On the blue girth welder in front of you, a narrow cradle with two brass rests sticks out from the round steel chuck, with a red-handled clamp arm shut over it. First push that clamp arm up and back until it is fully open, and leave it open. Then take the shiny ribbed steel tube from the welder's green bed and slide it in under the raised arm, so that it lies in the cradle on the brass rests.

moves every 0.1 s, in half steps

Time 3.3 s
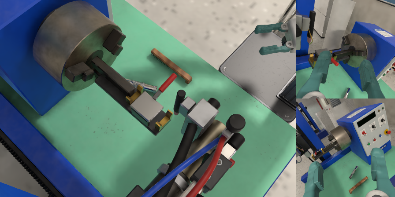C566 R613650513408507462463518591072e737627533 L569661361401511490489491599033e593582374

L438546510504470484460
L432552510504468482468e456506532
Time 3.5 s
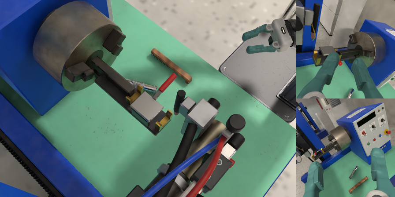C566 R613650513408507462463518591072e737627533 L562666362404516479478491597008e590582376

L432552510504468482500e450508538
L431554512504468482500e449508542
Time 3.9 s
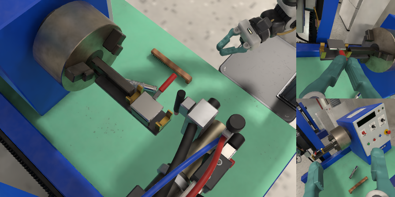C566 R613650513408507462463518591072e737627533 L548677364413529459455493589000e580585384

L434552512505466480500e449512562
L434552512505466480500e450516571
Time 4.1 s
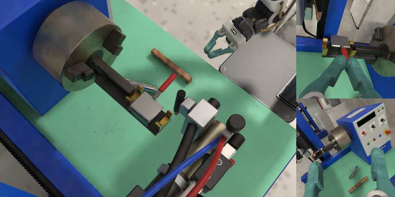C566 R613650513408507462463518591072e737627533 L541683365421535450445494583000e575586391

L434554512505466480500e450520582
L438550513504468482500e454524589
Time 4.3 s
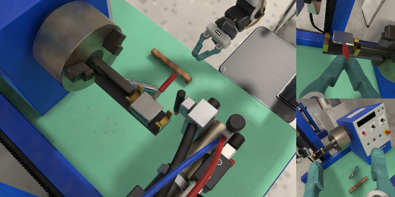C566 R613650513408507462463518591072e737627533 L534689365430541442435497576000e569588398

R501498501 L449540513502472486500e463524586
L466524509503482491500e475518567
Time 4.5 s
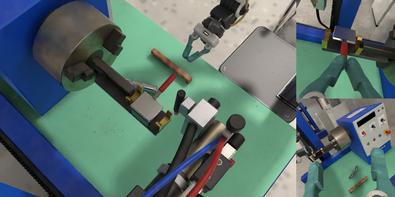C566 R613650514408507462463518591072e737627533 L529693367437544436429499570000e565591407

L485508505501492496500
L497500500
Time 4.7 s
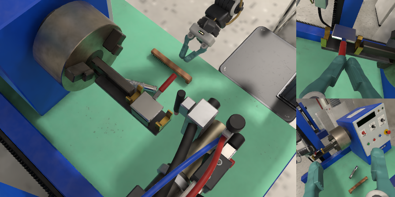C566 R613650514408507462463518591072e737627533 L528693367439545435427500569000e564592411

hold
hold
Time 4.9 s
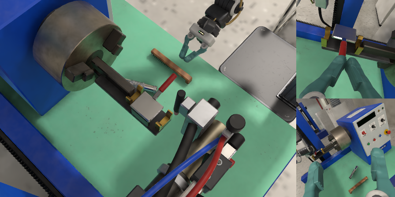C566 R613650514408507462463518591072e737627533 L528693367439545435427500569000e564592411

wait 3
L503496500
hold
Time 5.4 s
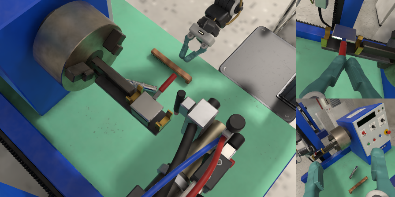C566 R613650514408507462463518591072e737627533 L528693367439545435427500569000e564592411

hold
hold
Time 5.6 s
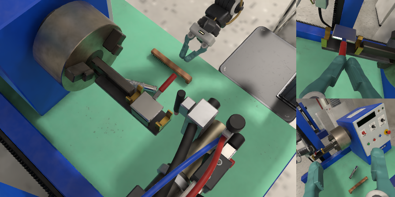C566 R613650514408507461463518591072e737627533 L528693367439545435427500569000e564592411

L499528499503500497500e488526516
L499556499504500496500e477556530
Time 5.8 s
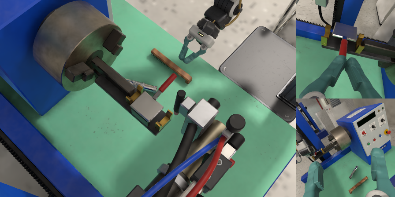C566 R613650514408507462463518591072e737627533 L528697367439547436427500569000e563594413

L496578496504500496500e473578543
L494584492504500496500e477590547
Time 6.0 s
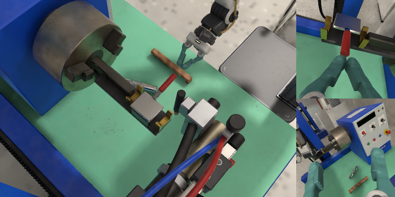C566 R613650514408507462463518591072e737627533 L527706366440548436428500569000e560602417

L482576481e486588539
L474562470503500497500e492580529
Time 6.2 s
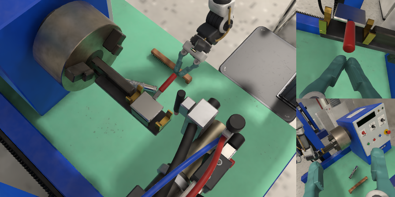C566 R613650514408507462463518591072e737627533 L525713364440549437428500569000e559611421

L466542463e499562516
L466520463e500544508
